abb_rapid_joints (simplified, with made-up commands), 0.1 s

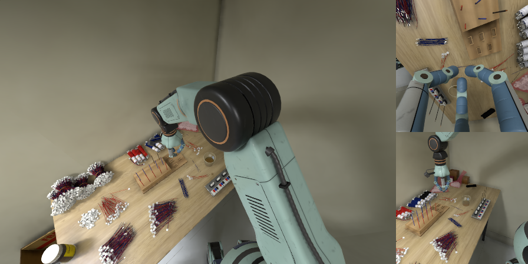R joints -34 36 90 -7 50 51, 446 300 195, 0 -4 -100, 98 -21 0, 13, tips 0 -15 146, 12 7 147, -12 7 147. Torso joints 288. Base. Camera 49 206 796, 65 -3 -76, -5 -100 0
MoveAbsJ [-34.0,36.1,89.6,-7.4,50.1,50.6], v10, fine, tool0;
g_MoveTo 13.0;
Set_thumb [0.0,-15.1,146.3];
Set_index [12.3,7.0,146.5];
Set_middle [-12.4,7.1,146.7];
Set_torso [287.7];
Set_base [0.0,0.0,0.0];

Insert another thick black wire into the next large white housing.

MoveAbsJ [-37.6,42.0,79.4,-6.4,54.1,70.1], v500, fine, tool0;
g_MoveTo 13.1;
Set_index [12.6,7.2,147.0];
Set_middle [-12.0,6.9,146.4];
Set_base [-0.3,0.0,0.0];
